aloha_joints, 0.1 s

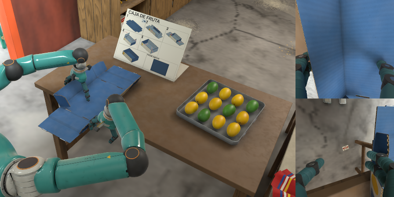R joints 110 84 -72 111 110 -72 -38, 499 -187 826, 1 34 -94, 1 94 34, 85, tips 0 -51 145, 12 52 147, -12 50 147. L joints 124 33 -74 50 -98 102 -53, 661 100 834, 2 22 -98, -9 -97 -22, 126, tips 0 75 145, 12 -74 147, -12 -74 147. Torso joints 310. Base. Camera -225 -820 1839, 66 38 -64, 53 -85 5
[2.161, 0.568, -1.287, 0.865, -1.718, 1.787, -0.919, 1.00, 0.000, 0.075, 0.145, 0.012, -0.074, 0.147, -0.012, -0.074, 0.147, 1.927, 1.459, -1.252, 1.936, 1.918, -1.251, -0.667, 0.68, 0.000, -0.051, 0.145, 0.012, 0.052, 0.147, -0.012, 0.050, 0.147, 0.310, 0.000, 0.000, 0.000]

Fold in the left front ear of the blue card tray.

[2.157, 0.535, -1.314, 0.838, -1.736, 1.790, -0.917, 1.00, 0.000, 0.080, 0.143, 0.012, -0.074, 0.147, -0.012, -0.074, 0.147, 2.044, 1.333, -1.282, 1.942, 1.854, -1.385, -0.492, 0.67, 0.000, -0.052, 0.145, 0.012, 0.050, 0.147, -0.012, 0.050, 0.147, 0.309, 0.000, 0.000, 0.000]
